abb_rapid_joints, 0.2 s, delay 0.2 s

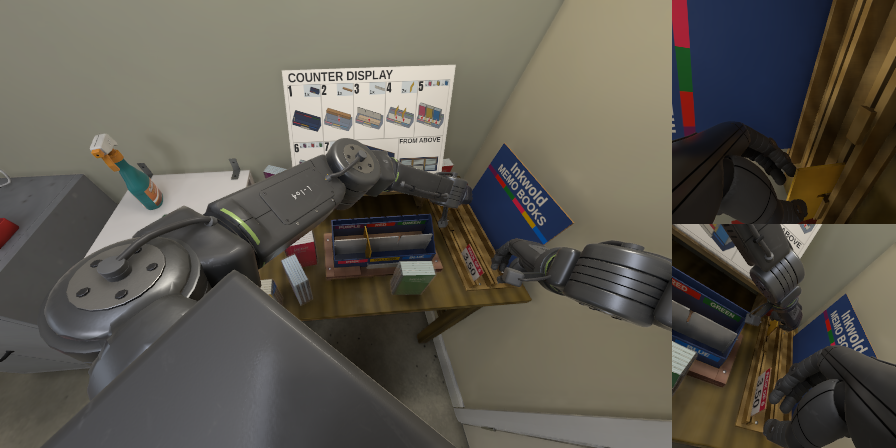R joints 108 45 -119 129 52 -57 79, 463 -99 178, 0 0 -100, 94 34 0, 13, tips 12 27 104, 20 51 105, 5 52 105, -8 33 55, -18 33 50. L joints 80 5 -116 47 44 -28 22, 729 51 54, 47 40 -79, -65 76 0, 21, tips 13 -23 105, 20 -56 106, 5 -57 105, -8 -34 55, -18 -32 50. Torso joints 767. Base. Head 36 53. Camera 115 43 598, 49 35 -80, 59 -81 0
T_ROB_R: MoveAbsJ [108.2,44.6,-118.7,128.5,51.6,-56.6,78.7], vmax, fine, tool0;
T_ROB_R: g_MoveTo 12.6;
T_ROB_R: Set_thumb [12.3,26.6,104.1];
T_ROB_R: Set_index [20.5,51.4,105.1];
T_ROB_R: Set_middle [5.4,52.0,105.2];
T_ROB_R: Set_ring [-8.2,33.3,55.1];
T_ROB_R: Set_little [-17.7,32.8,49.7];
T_ROB_L: MoveAbsJ [79.6,5.3,-116.2,46.7,44.0,-28.3,22.0], vmax, fine, tool0;
T_ROB_L: g_MoveTo 21.4;
T_ROB_L: Set_thumb [12.6,-22.6,104.7];
T_ROB_L: Set_index [19.8,-56.0,105.7];
T_ROB_L: Set_middle [5.1,-57.2,105.5];
T_ROB_L: Set_ring [-8.3,-33.8,55.2];
T_ROB_L: Set_little [-18.3,-32.3,50.1];
Set_torso [767.3];
Set_base [0.0,0.0,0.0];
Set_head [35.9,52.9];

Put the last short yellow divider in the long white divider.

T_ROB_R: g_MoveTo 12.8;
T_ROB_R: Set_thumb [12.3,26.7,104.1];
T_ROB_R: Set_index [21.2,51.0,105.2];
T_ROB_R: Set_middle [5.4,52.7,105.8];
T_ROB_R: Set_ring [-8.3,33.4,54.6];
T_ROB_R: Set_little [-17.5,32.9,49.8];
T_ROB_L: MoveAbsJ [77.6,3.8,-116.3,42.4,44.7,-26.1,20.4], vmax, fine, tool0;
T_ROB_L: g_MoveTo 5.3;
T_ROB_L: Set_thumb [12.6,-30.4,104.7];
T_ROB_L: Set_index [19.9,-45.7,105.8];
T_ROB_L: Set_middle [5.1,-48.1,105.5];
T_ROB_L: Set_ring [-8.4,-33.9,54.9];
T_ROB_L: Set_little [-18.0,-32.7,49.4];
